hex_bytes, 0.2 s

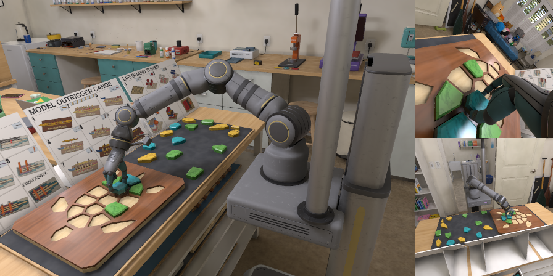R -299 538 792, 2 100 3, -49 3 -87, 23, tips 14 14 104, 13 61 105, 6 38 52. Base. Camera 589, -2 44 90, 100 4 0

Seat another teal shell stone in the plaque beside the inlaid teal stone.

7FA80681E8138097F2E6C800800800800800800800800800800800800
